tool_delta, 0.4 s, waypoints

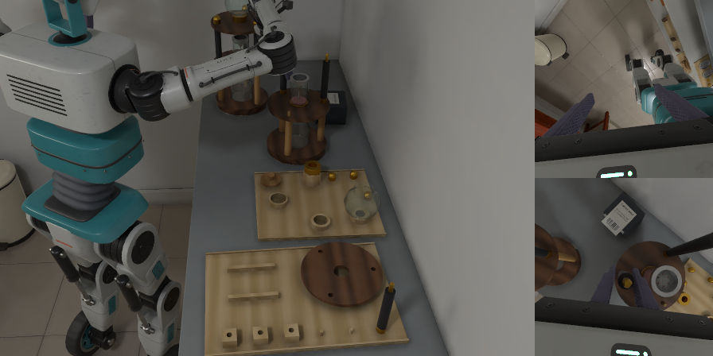R 59 737 1450, 28 94 18, 55 0 -83, 34. L -598 640 1449, -12 97 -23, 89 0 -45, 128. Base. Camera 984, 0 63 78, 100 0 0

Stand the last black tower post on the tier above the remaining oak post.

R546500373500500500500 L500500500 B500500500
